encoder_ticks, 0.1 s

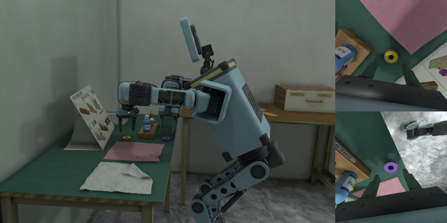R joints 124 3 -92 116 82 -72 25, 319 118 845, 0 31 -95, -100 0 0, 63. L joints 134 45 -105 107 94 -74 16, 527 197 842, 9 -10 -99, 70 71 -1, 64. Torso joints 317. Base. Camera -195 1658 1316, 31 -93 -22, -95 -32 3
3456,2083,1003,3373,2985,1233,2331,63,3573,2558,858,3260,3118,1205,2228,64,317,0,0,2048

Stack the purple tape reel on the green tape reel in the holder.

3452,2083,999,3373,2979,1235,2331,63,3573,2558,858,3260,3118,1205,2228,64,317,0,0,2048
